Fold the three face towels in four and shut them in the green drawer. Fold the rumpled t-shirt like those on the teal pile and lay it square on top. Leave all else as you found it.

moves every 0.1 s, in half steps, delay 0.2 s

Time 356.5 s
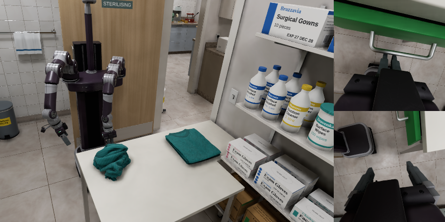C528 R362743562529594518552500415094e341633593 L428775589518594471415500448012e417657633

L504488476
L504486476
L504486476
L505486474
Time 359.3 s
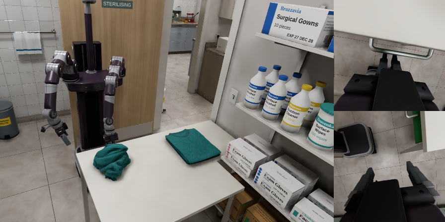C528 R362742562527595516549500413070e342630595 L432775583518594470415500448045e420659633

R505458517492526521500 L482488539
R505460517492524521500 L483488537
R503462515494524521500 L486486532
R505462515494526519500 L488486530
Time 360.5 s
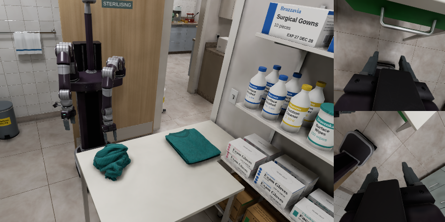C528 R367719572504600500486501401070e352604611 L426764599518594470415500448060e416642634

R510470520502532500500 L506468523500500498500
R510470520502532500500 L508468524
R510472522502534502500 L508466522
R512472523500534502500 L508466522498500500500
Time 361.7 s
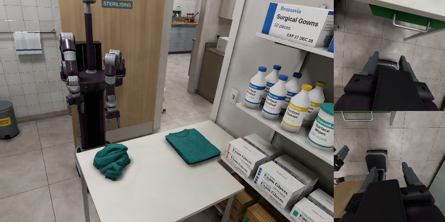C528 R374701585500600500421500439070e354590627 L430744613519593468415500448060e419620641

R503492507500510500500 L501492506
hold
hold
hold
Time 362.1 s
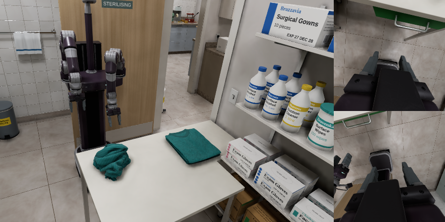C528 R375698587500600500414500448070e353589628 L431741615520592467414500448060e419619642

hold
hold
R501498504
R503498505
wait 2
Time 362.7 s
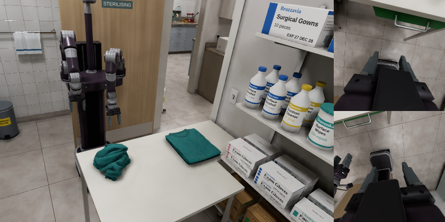C528 R375698587500600500414500448070e353589628 L431741615520592467414500448060e419618642

hold
L500496502
L498486498503500507500
L493468493506500513500
L491446492510502520500
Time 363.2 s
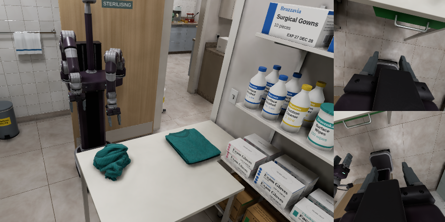C528 R375698587500600500414500448070e354589628 L431740615519593468414499448060e419618642

L496422497514502523500
L507404507518504522500
Re500498500 L520390522523504517500e524424576
Re500498498 L533386539524504511500e519430581
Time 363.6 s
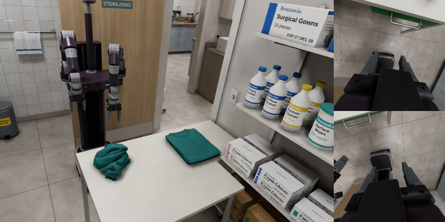C528 R375698587500600500414500448070e353589628 L430727614505597476415492449060e423607648

L543390551526502503500
L543406551524498501500
L536428545521498498500
L523458531513498496500
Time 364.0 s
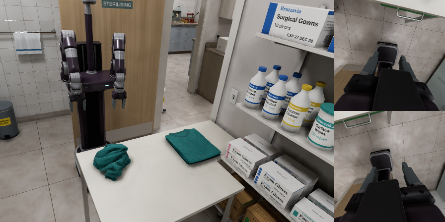C528 R375698587500600500414500448070e354589628 L438701623498600494414496449060e428589668

R500498502 L510482514
hold
hold
hold
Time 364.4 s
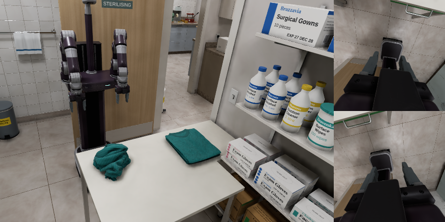C528 R375698587500600500414500448070e354589628 L441696627500600500415500448060e428586671

hold
B503500500
B510501500
B521502500
B532503499
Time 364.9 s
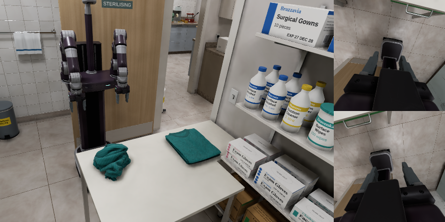C528 R375698587500600500414500448070e355589627 L441696627500600500415500448060e429586669

B543504499
B550505499
B556506500
B560506499
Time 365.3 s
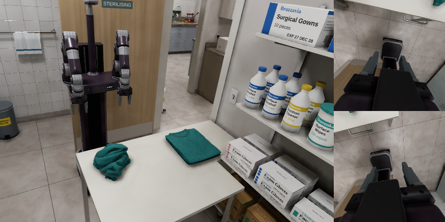C528 R384698575500600500414500448070e365589613 L450696614500600500415500448060e440586655

B561506499
B561506499
B558506500
B554506499
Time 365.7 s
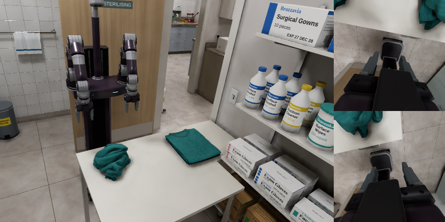C528 R400698553500600500414500449070e381589592 L466696593500600500414500448060e455586634

B547505499
B538504500
B528502500
B517501500
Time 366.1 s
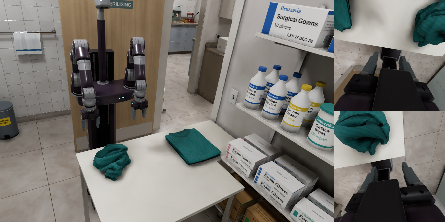C528 R414698535500600500414500449070e393589575 L480696574500600500414500448060e468586618

hold
hold
hold
hold
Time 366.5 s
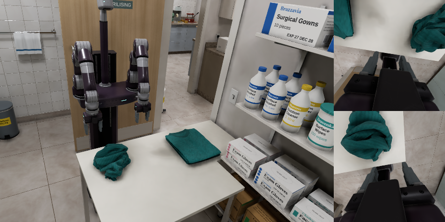C528 R417698530500600500414500449070e395589572 L483696570500600500414500448060e470586614

hold
hold
hold
hold
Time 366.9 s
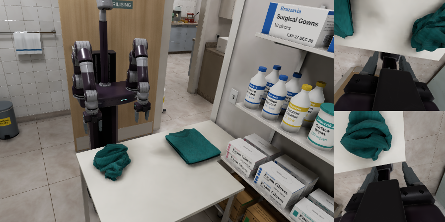C528 R417698530500600500414500449070e396589571 L483696570500600500414500448060e470586614

hold
hold
R507512516498504500470
R516526534494510497500
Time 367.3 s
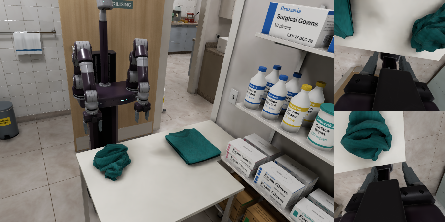C528 R417698531500600500414500449070e396589572 L483696570500600500414500448060e470586614

R523538553493516497500
R528546566491520496500
R529550564489522496500
R528552558489522494500
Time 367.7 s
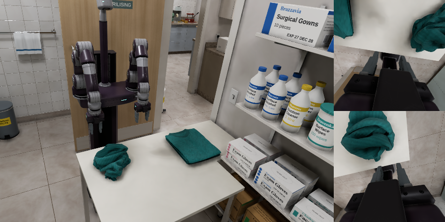C528 R421705539501600496410499457040e400591575 L483696570500600500414500448060e470586614

R524554545491520494500
R522558535493518497500
R518558524493518497500
R514558521493516497500
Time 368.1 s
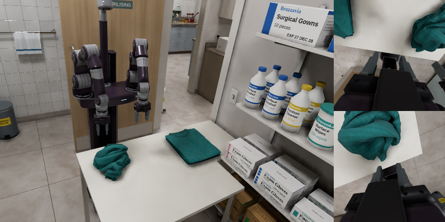C528 R426715549503599489405499470040e405595577 L483696570500600500414500448060e470586614

R511558518493516497500
R510558514492516499500
R508546510492512499500e503550517 Le500498500
R507530507494508497500e507530505
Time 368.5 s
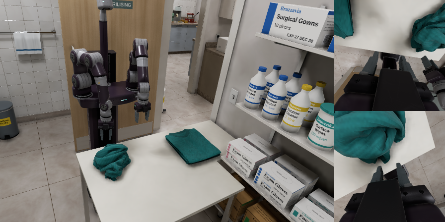C528 R430730554502598482401500484040e407612583 L483696570500600500414500448060e470586614

R503514505e503514505 Le500502500
R499502504500502500500e502506502
hold
hold
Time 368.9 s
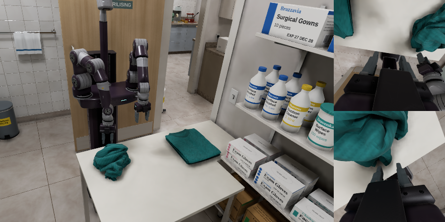C528 R432736555502598479401500489040e408617584 L483696570500600500414500448060e470586614

hold
hold
R500500500
R498500500
hold
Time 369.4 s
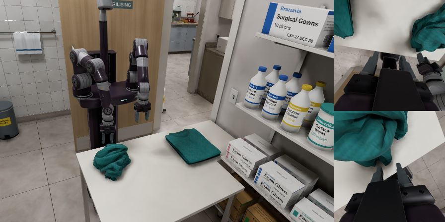C528 R432736555502598480401500490040e408617584 L483696570500600500414500448060e470586614

hold
hold
R502506500502494500500
R506516499506488501500
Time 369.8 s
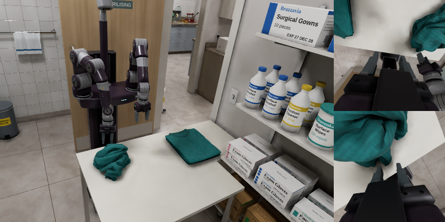C528 R431736555502598480401500490040e408617584 L483696570500600500414500448060e470586614

R509526498510482502500
R509530498512480502500
R508526500510484500500
R506518501506488499500
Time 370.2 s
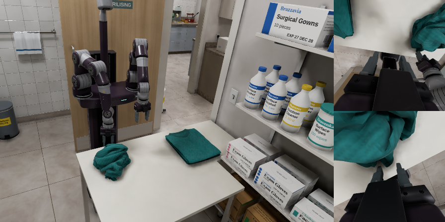C528 R433742554502599486403499478040e415619576 L483696570500600500414500448060e470586614

R502508500
R498500502502498500500
hold
hold
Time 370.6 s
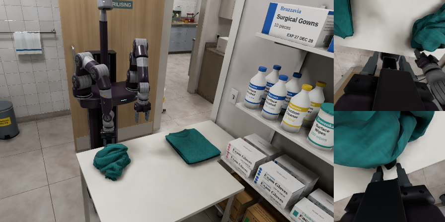C528 R434744554503599490404500472040e418620572 L483696570500600500414500448060e470586614

R500500500
R500504502
R500508502
R500510502
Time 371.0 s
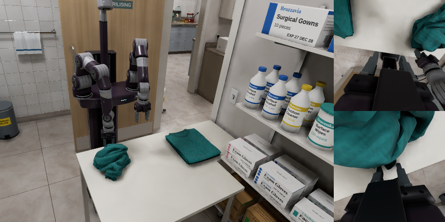C528 R434745554503599490404500472040e418621572 L483696570500600500414500448060e470586614

R500508500
R498508502
R498510502498500500500
R500510502
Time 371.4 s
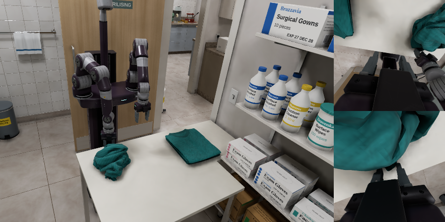C528 R434747554503599490404500472040e418623572 L483696570500600500414500448060e470586614

R500510502
R500508502
R498508500
R498510500
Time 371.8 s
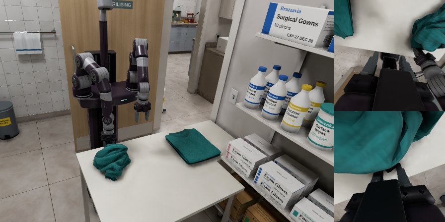C528 R434750554503599490404500472040e418626572 L483696570500600500414500448060e470586614

R500498502
hold
hold
hold
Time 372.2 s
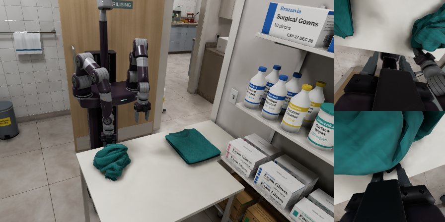C528 R434750554503599490404500472040e418626572 L483696570500600500414500448060e470586614

hold
hold
R498500500500500500460
hold
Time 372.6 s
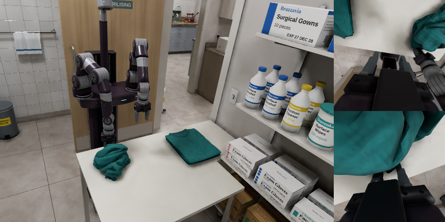C528 R434750554503599490404500472040e418626572 L483696570500600500414500448060e470586614

hold
R500500502
hold
hold
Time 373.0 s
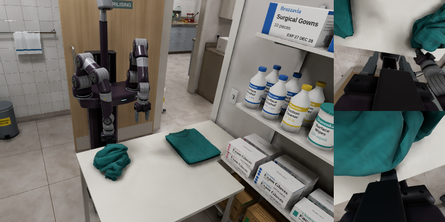C528 R434750554503599490404500472003e418626572 L483696570500600500414500448060e470586614

hold
R500502502
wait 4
R498500502
hold
hold
R500502502
hold
hold
hold
